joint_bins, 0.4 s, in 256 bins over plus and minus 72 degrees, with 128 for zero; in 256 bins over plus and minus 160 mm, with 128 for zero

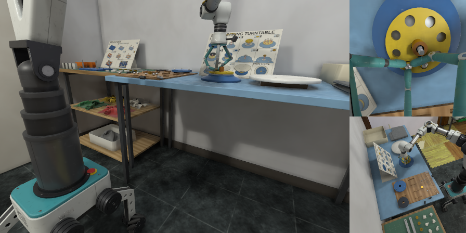R joints 107 58 -108 93 94 -80 -103, 639 -398 803, 0 0 -100, -74 67 0, 11, tips 0 -11 166, 11 7 166, -10 6 167. Torso joints 246. Base. Camera -245 -678 879, 81 49 -33, 52 -85 2

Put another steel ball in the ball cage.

128 128 128 128 128 128 128 15 128 124 130 134 131 131 122 131 131 128 128 128 128
